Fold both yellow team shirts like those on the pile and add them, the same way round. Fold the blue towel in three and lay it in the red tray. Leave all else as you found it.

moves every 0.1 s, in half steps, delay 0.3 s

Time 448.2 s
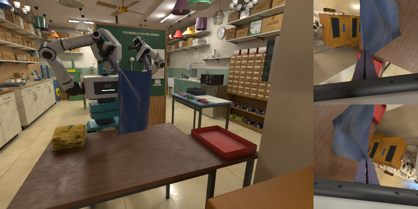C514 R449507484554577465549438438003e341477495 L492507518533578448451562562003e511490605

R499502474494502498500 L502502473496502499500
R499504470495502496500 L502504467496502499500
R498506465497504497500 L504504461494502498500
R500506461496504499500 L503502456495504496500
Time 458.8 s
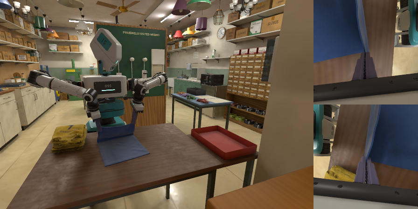C514 R412601485498592538544535417003e342518467 L463598509477593527456465583003e513523556

R510518480507500505500 L512524479506500502500
R511520481505500504500 L512524479506500502500
R511522483503500503500 L512524479506500502500
R509522482505500504500 L510526480506500502500e479518475
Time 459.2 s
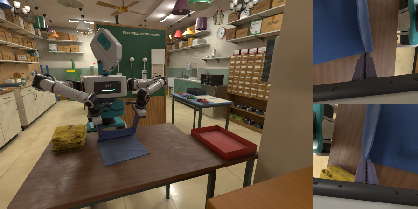C514 R414605481494590544543542420003e349522465 L466602504473590533457458580003e509528550

R509522482505500504500 L509526482506500502500e478516474
R508522484505500504500 L509524482506500502500
R508520484505498504500 L508524484506500502500
R507520488505498504500 L507524488506500502500
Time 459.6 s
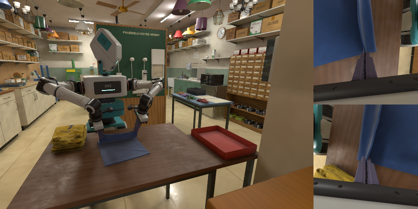C514 R416610477492588548541546422003e355527465 L468608499471588537458453578003e505533545

R506518489505500504500 L507522488503500503500
R504518491 L506522489504500501500
R505518493502500501500 L505522491504500501500
R503516493504500501500 L505520493
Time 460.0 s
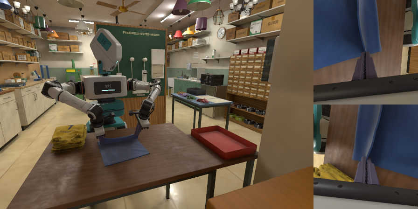C514 R418614474489585551541551424003e360532465 L470613496469586541459449576003e501538541

R502516494 L504518495502500501500
R503512497504500501500 L502514494502500501500
R503508497 L501510496504500501500
R501504498
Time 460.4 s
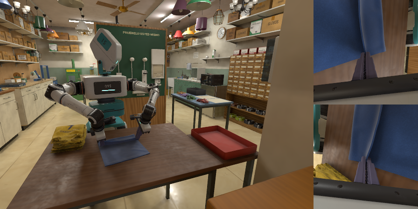C514 R419618472488584553540553425003e363536466 L471617494468585542460447575003e497542538

hold
hold
hold
R497500501499500502510 L498500499500500500510
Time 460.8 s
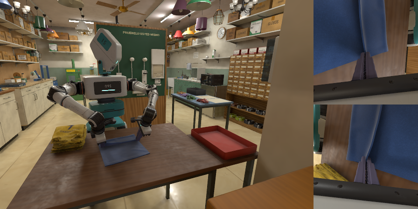C514 R419619471487583554540554426003e364537466 L471619494467584544460445574003e495544537

R497500501499498502508 L497500501497500501508
R497500503499498502500 L495500502
R496500505497498501513 L494500504497498501513
R494500504497498503500
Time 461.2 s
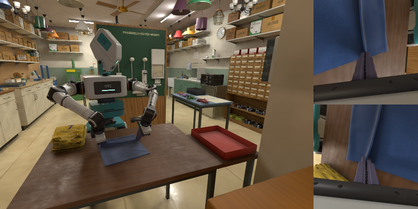C514 R419619472487584553540554426003e364537466 L471619494467584544460446574003e496544537

R496500500497498501508e502490501 L497500501498498499508
R501500496494500498500 L499500497494500498500
R505498491489500494503 L505498491489500496503
R507494486488500493500 L509496486488500493500
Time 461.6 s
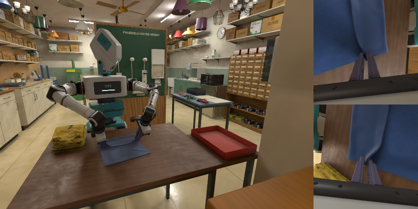C514 R418619472485584552540553425015e364535466 L470619494467584542460447575018e498543538

R510492480488500493503 L511494481488500493503
R513492477488500493500 L511492476488500493500e504482501
R514494475487500495503 L514492473488500493503e499482497
R514494473488500493500 L514494473488500493500e499484497
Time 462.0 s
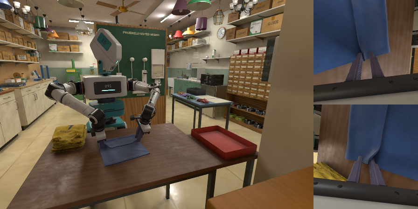C514 R419619470488588545542546422025e362532466 L471619492470589535458454579025e501540541

R515496471489500494500 L515496471489500494500
R516496468489500494500 L518496470489500494500
R518500464489500494500 L516498468489500496500
R521500456489500494500 L520500463487500495500
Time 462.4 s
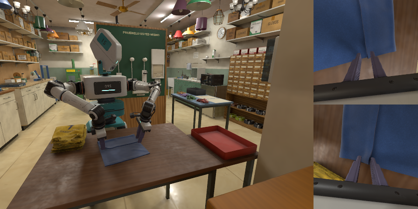C514 R422617464493593537544536418028e362529466 L474617486474593527456464582028e500537540

R524500453489500494500 L522500459489500494500
R526500448489500496500 L524498453489500494500
R527498444487500495503 L525498452489500494503
R528498442488500493500 L525500452489500494500
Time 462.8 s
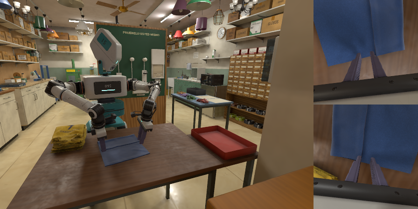C514 R426617456497595530545528415028e364530466 L478617479478596519455473585028e498537539

R527500444489500494500 L526502454489500494500
R527500446489500494500 L526500454488500493500
R525498450488500493500 L522500457488500493500
R521500455488500493500 L520500463489500494500
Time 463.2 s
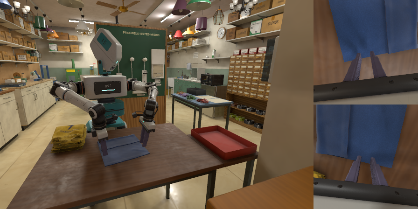C514 R432617444501598522546519413031e371533468 L484617469482598512454481587031e491540534

R518500462489500494500 L517500466489500494500
R515500471489500496500 L514500473488500493500
R510500480489500496500 L508500484489500494500
R505500491493500495500 L505498491
